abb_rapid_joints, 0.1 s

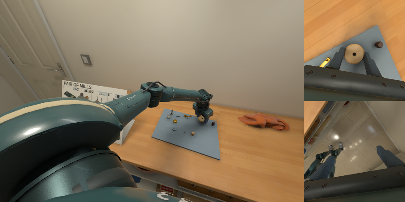R joints 135 4 110 77 41 83 110, 390 -546 1253, 0 0 -100, 0 -100 0, 110. L joints 75 23 -93 48 -99 55 13, 671 208 919, 33 -9 -94, -25 -97 0, 49. Torso joints 496. Base. Head 47 37. Camera 89 63 1438, 55 58 -60, 73 -68 0
T_ROB_R: MoveAbsJ [134.6,3.9,109.6,77.1,41.2,83.1,110.2], vmax, fine, tool0;
T_ROB_R: g_MoveTo 110.0;
T_ROB_L: MoveAbsJ [75.2,23.4,-92.9,48.1,-99.1,54.6,13.2], vmax, fine, tool0;
T_ROB_L: g_MoveTo 49.2;
Set_torso [496.2];
Set_base [0.0,0.0,0.0];
Set_head [46.9,37.0];

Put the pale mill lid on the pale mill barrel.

T_ROB_R: MoveAbsJ [134.7,3.8,109.6,77.3,41.2,83.1,110.2], vmax, fine, tool0;
T_ROB_L: MoveAbsJ [77.6,29.7,-92.9,56.8,-99.3,56.9,14.7], vmax, fine, tool0;
T_ROB_L: g_MoveTo 43.4;
Set_base [0.0,-0.2,0.0];
Set_head [46.8,36.9];
